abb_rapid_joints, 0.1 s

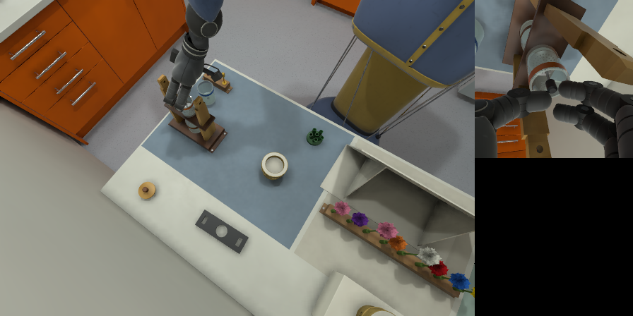R joints 121 46 -126 119 -69 -16 126, 780 -326 200, 44 -17 -88, 78 57 27, 4, tips 0 -14 159, 15 14 161, -15 10 160. Torso joints 630. Base. Camera 885 102 782, -18 -27 -94, -76 65 -4
MoveAbsJ [121.1,45.7,-125.8,119.4,-69.3,-15.8,126.5], vmax, fine, tool0;
g_MoveTo 4.1;
Set_thumb [0.0,-14.3,159.2];
Set_index [15.2,14.5,160.8];
Set_middle [-15.2,10.1,159.6];
Set_torso [630.2];
Set_base [0.0,0.0,0.0];

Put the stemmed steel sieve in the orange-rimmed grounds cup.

g_MoveTo 10.8;
Set_thumb [0.0,-17.6,159.2];
Set_index [15.2,17.5,160.9];
Set_middle [-15.2,13.1,159.6];
Set_base [0.0,-0.1,0.0];
